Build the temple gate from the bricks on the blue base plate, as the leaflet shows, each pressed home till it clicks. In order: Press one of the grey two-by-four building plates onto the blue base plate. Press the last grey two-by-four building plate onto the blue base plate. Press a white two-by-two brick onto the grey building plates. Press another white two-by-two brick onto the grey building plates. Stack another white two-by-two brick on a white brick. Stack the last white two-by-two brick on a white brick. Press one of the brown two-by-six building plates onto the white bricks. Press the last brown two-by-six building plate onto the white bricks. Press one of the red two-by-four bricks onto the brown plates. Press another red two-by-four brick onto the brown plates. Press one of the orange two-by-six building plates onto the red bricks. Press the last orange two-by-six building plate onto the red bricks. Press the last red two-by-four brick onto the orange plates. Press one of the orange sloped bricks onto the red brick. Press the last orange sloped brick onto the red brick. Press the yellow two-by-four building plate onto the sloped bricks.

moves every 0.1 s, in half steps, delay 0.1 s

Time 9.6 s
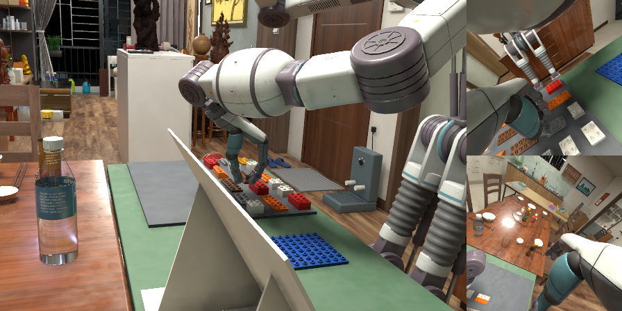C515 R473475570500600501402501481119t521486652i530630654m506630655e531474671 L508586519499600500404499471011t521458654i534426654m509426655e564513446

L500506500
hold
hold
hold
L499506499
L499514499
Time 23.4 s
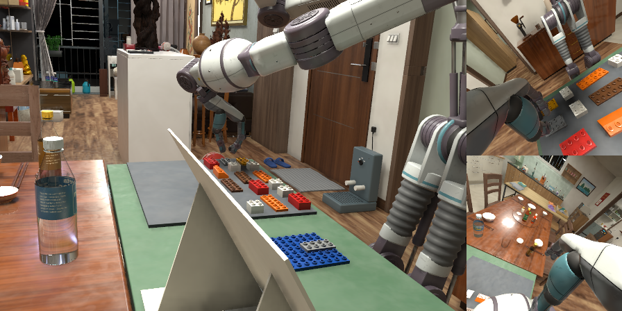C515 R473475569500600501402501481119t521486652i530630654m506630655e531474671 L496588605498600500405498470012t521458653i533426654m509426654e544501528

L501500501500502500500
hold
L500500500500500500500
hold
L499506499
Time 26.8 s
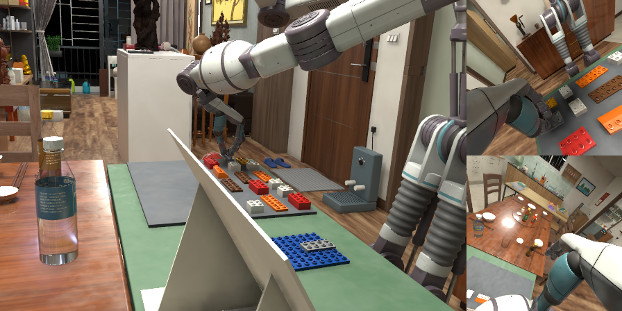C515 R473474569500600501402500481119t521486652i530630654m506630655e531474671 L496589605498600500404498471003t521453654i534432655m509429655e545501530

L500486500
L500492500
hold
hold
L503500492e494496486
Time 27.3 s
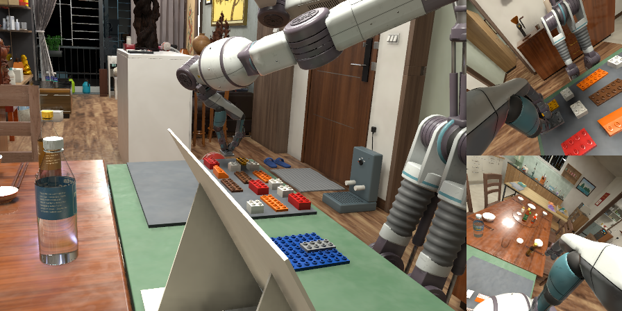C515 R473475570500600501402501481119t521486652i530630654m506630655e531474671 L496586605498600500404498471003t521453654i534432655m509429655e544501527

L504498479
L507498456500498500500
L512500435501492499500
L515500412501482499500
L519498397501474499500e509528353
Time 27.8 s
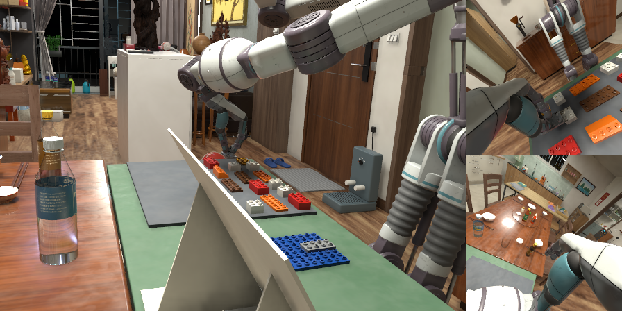C515 R473475570500600501402501481119t521486652i530630654m506630655e531474671 L498586595498600499406498467003t521453654i534432655m509429655e543503515

L522500388500468497500e518524345
L521498387500464497500e529522347
L521500387501462499500e541522353
L521498387501462499500e549516359
L523500387501464499500e556512369
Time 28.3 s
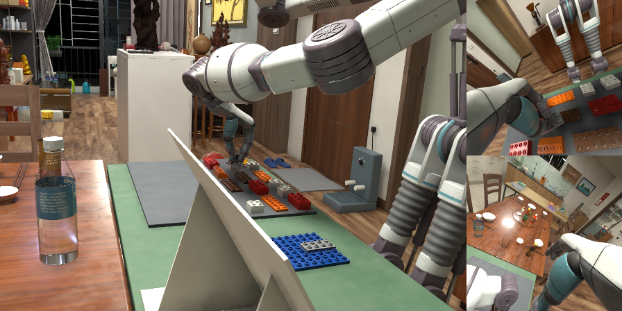C515 R473474570500600501402500481119t521486652i530630654m506630655e531474671 L503585567498600499420498440003t521453654i534432655m509429655e548509476

L523502387501464496500e562510375
L522500386501462499500e566504379
L521500387501462499500e571500384
L522498388501464499500e576496392
L523500390501464499500e577494399
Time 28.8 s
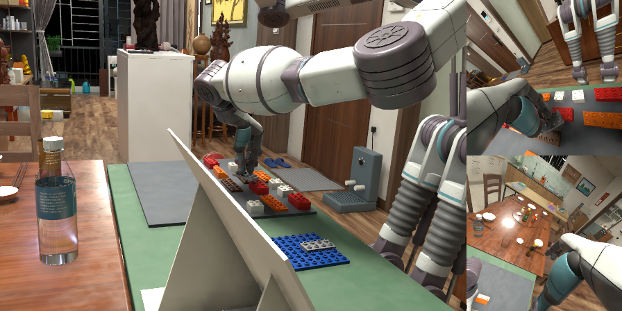C515 R473474569500600501402500481119t521486652i530630654m506630655e531474671 L509585537499600499444499417003t521453654i534432655m509429655e565510443

L522500388501464499500e581488403
L521500387501462499500e584484409
L521498387501462499500e585480416
L525502388500464497500e588478421
L522500388500464500500e587474426
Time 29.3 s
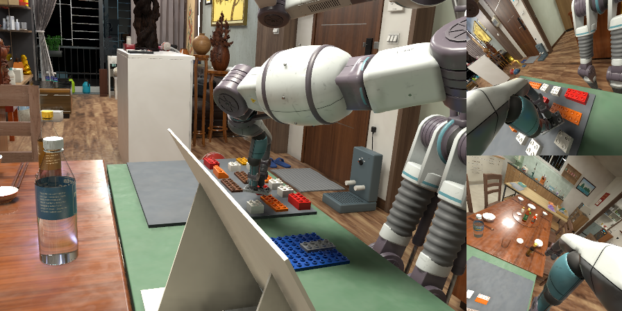C515 R473475569500600501402501481119t521486652i530630654m506630655e531474671 L515585508500600500475500403003t521453654i534432655m509429655e586507418

L522500388500464500500e587470431
L522500388500462500500e587468437
L522500388500462500500e587464443
L522500386500464500500e584462448
L523500390501466499500e579460455
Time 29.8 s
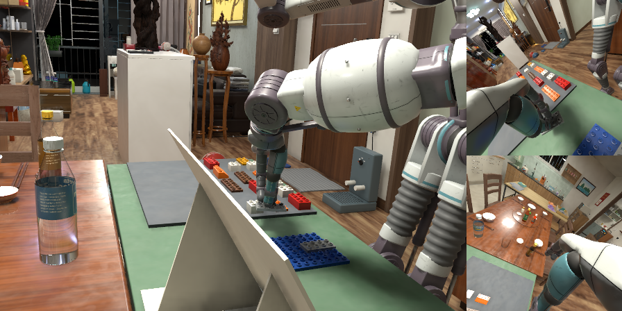C515 R473475570500600501402500481119t521486652i530630654m506630655e531474671 L521585479501600499509499400003t521453654i534432655m509429655e609499401

L520502395500468500500
L519506403500474500500
L518516418500484500500
L512522438500492500500
L506530463500496500500
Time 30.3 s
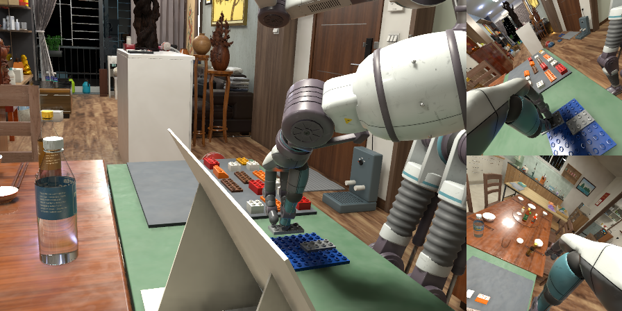C515 R473475569500600501402501481119t521486652i530630654m506630655e531474671 L526587454501600500531500405003t521453654i534432655m509429655e626491392

L503530483
L501522496
L500510500
hold
hold
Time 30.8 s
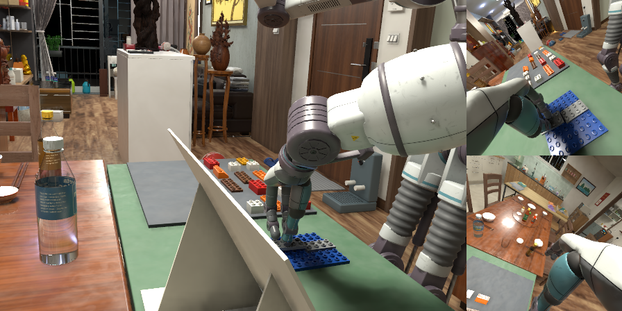C515 R473474570500600501402500481119t521486652i530630654m506630655e531474671 L526592451501600500532500405003t521453654i534432655m509429655e627492392

hold
L500502497500494500500
L501504496499490499500
L504506496
L501504499
L500506500
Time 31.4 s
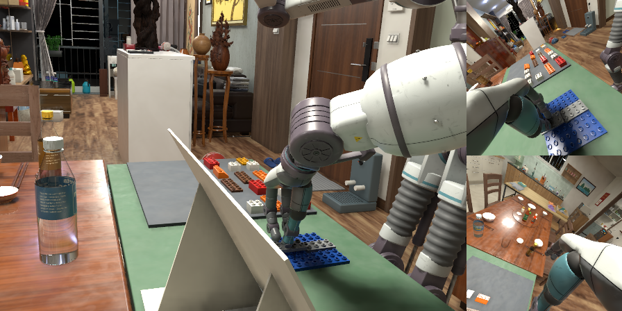C515 R473475570500600501402501481119t521486652i530630654m506630655e531474671 L527593450502600500536499407003t521453654i534432655m509429655e628492392

L500506500
L500510500
L500514500
L500522500
L501532499e493508504
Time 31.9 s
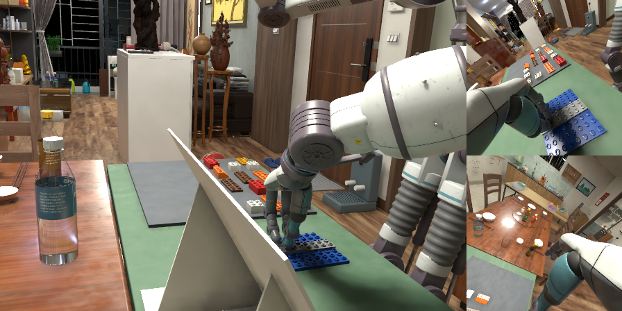C515 R473474570500600501402500481119t521486652i530630654m506630655e531474671 L527594450502600500536499407003t521453654i534433655m509429655e628493392

L501536499
L501536499
hold
hold
L503520497
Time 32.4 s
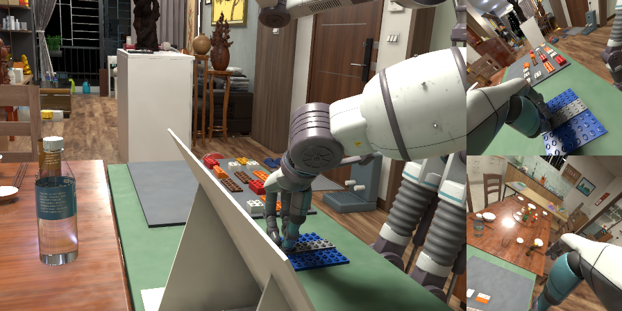C515 R474475570500600501402501481119t521486652i530630654m506630655e531474671 L527594451502600500536499407003t521454654i534433654m509430654e627493393

L503506497
L500504497
hold
L501504499
hold
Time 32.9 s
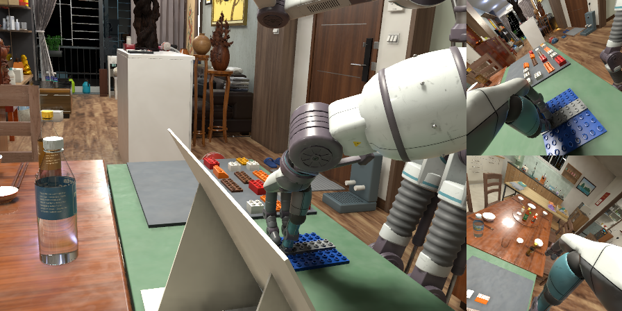C515 R473475570500600501402501481119t521486652i530630654m506630655e531474671 L527594450502600500536499407003t521454654i534433654m509429654e627492392

Li498505498
L500504500t502492497i499499499m500502498
L500502500t501506499i500490500m500492499
L500500500t501516500i501485501m500488500
Lt500519501i500483501m500486501
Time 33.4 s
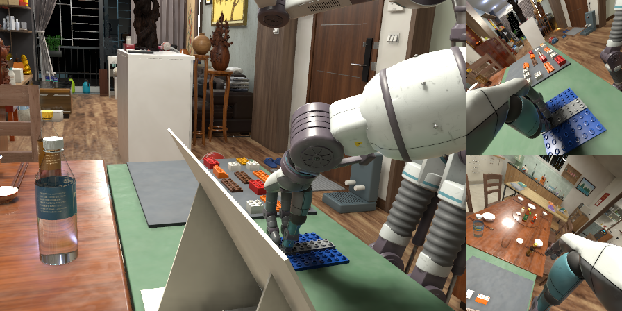C515 R473474570500600501402500481119t521486652i530630654m506630655e531474671 L527594450502600500536499407004t521453653i533430654m509427654e628492392

L500498500i500490500m500492501
L500498500t500505500
L500490500t500501500
L501482504
L494470523t500499500
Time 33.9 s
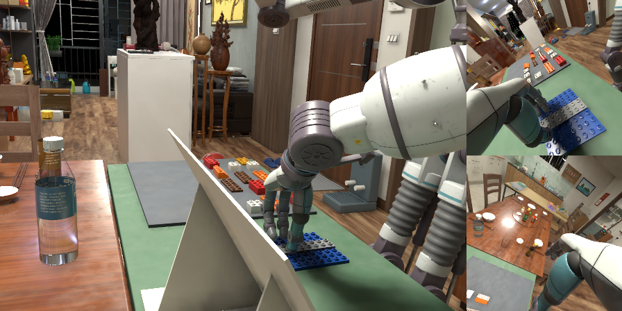C515 R473474570500600501402500481119t521486652i530630654m506630655e531474671 L527593450502600500536499407037t521471653i534414655m509414655e628492392

L488466545
L478468572501502501500
L474476593
L471482607501504501500e449522522
L470486609501504501500e445524527
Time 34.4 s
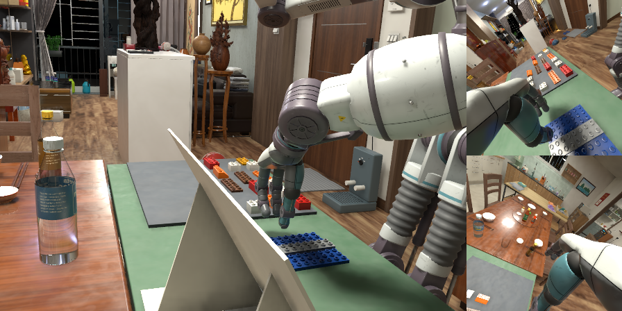C515 R473474570500600501402501481119t521486652i530630654m506630655e531474671 L523585464501600500535500406036t521470654i534414655m509414655e623493394

L470488609501504501500e443530531
L474494604503504500500e445534535
L474498593e449532534
L475502580503502503500e456528532
L484518561
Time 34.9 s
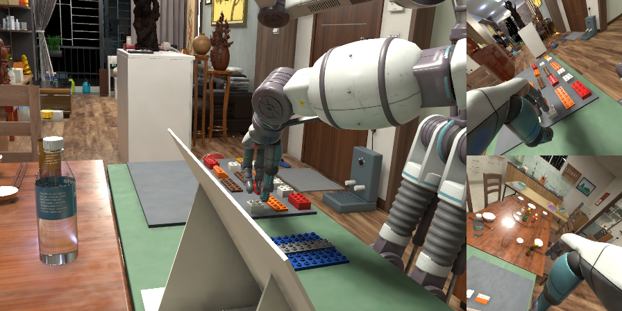C515 R473474570500600501402500481119t521486652i530630654m506630655e531474671 L515583491500600501532501405036t521470654i534414655m509414655e608500402

L490526538
L496524518
L500520506
hold
hold
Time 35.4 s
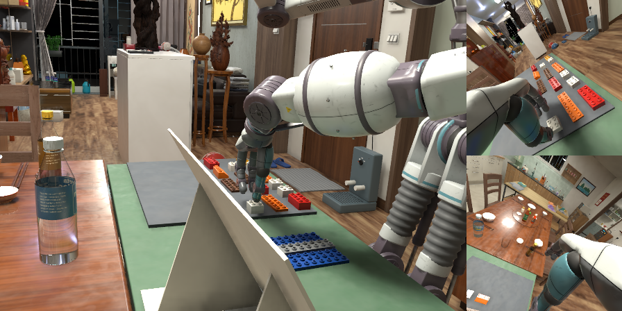C515 R473474570500600501402501481119t521486652i530630654m506630655e531474671 L513588501500600502531502405036t521470653i534414655m509414655e603506407

hold
hold
L503502497
L507504496
L507506496
L504510499
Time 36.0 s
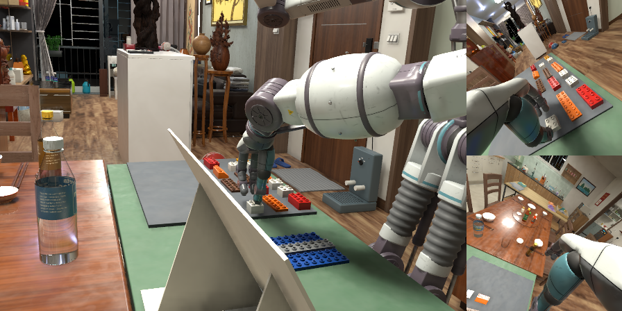C515 R473475570500600501402501481119t521486652i530630654m506630655e531474671 L514589500499600502531502405036t521470653i534414655m509414655e604506407

L500516500
L499522501
L497520500
L499516499
L500510500
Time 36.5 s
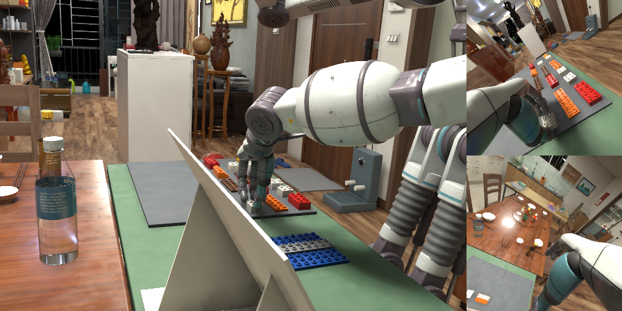C515 R473475570500600501402501481119t521486652i530630654m506630655e531474671 L513593500499600502531502405036t521470653i534414655m509414655e604507408

L503506500
hold
L500502500
hold
hold
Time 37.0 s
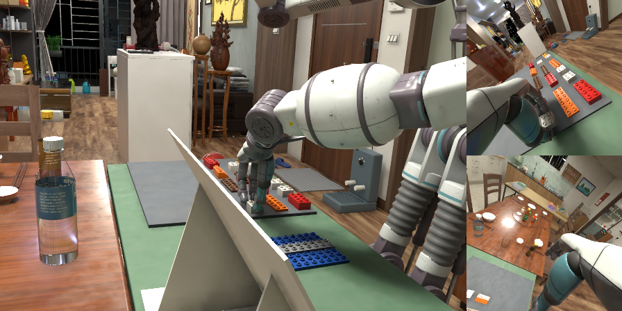C515 R473474570500600501402501481119t521486652i530630654m506630655e531474671 L513594500499600502531502405036t521470653i534414655m509414655e604508408

Lt500497500i500502500m500502500
Lt500494500i500505500m500506500
hold
Lt500495500i500505500m500506500
Lt500494498i500502499m500503498
Lt501482495i499507498m500508496
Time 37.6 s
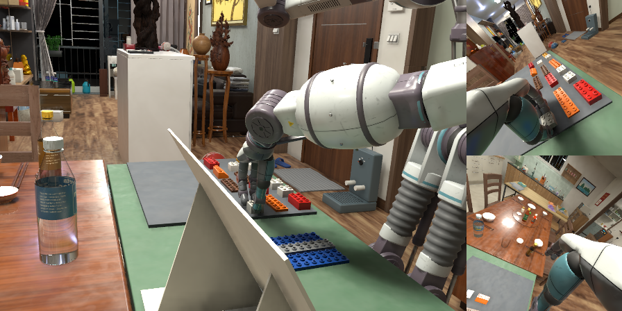C515 R473474570500600501402501481119t521486652i530630654m506630655e531474671 L513594500499600502531502405028t522467654i534418655m509419655e604508408

Lt503472490i498512496m499512494
Lt503470490i498514496m499514494
L500498500m499515494
L500488500
L501474499i498515496
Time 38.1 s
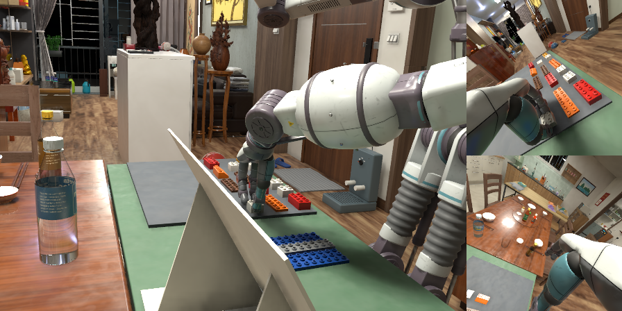C515 R473475570500600501402501481119t521486652i530630654m506630655e531474671 L514594500499600502531502405025t522464653i534418654m509419654e604508408

L503458497
L506452492500496500500
L514456475500482500500
L527470454500466500500
L539486442500452500500
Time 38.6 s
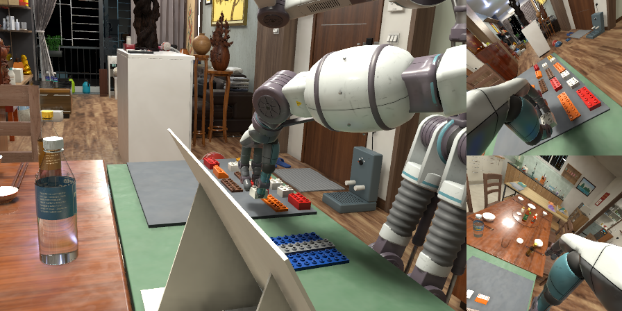C515 R473475570500600501402501481119t521486652i530630654m506630655e531474671 L516584496499600502539502408025t521464653i534419654m509419654e607503404

L540494438500446500500
L540500438500442500500
L539502439501442501500
L540504441501442501500
L539502439500444500500
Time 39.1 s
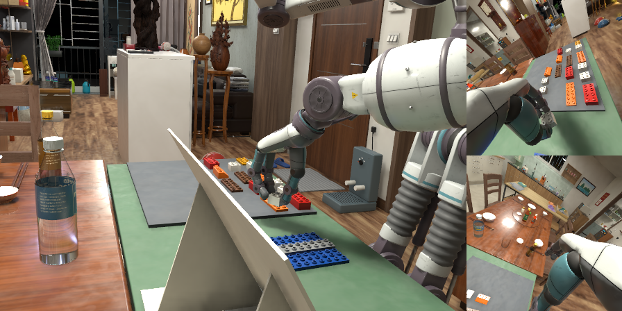C515 R473475570500600501402501481119t521486652i530630654m506630655e531474671 L526582480499600501579502438025t521464653i534419654m509419654e629497394

L539504439499442501500e569486488
L539504437499442501500e565488492
L540504438499442501500
L540504438499442499500
L537506438497442500500
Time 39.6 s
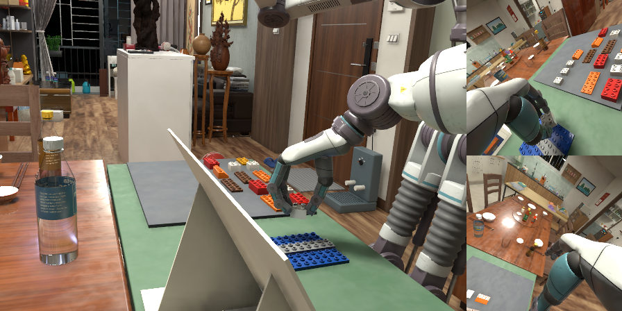C515 R473475570500600501402501481119t521486652i530630654m506630655e531474671 L536583465498600501599502485025t521464653i534419654m509419654e647494391

L536508439497442500500
L539514442499446499500
L536520445499452499500
L527530456497466500500
L516536473497482500500
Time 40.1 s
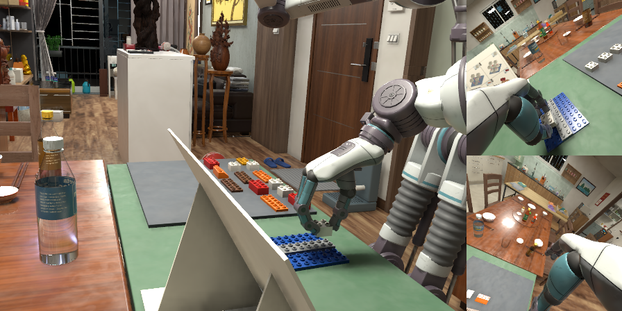C515 R473474570500600501402501481119t521486652i530630654m506630655e531474671 L545586450498600500595502532025t521464653i534419654m509419654e658492391

L509532489
L503520497
L500510500
hold
hold
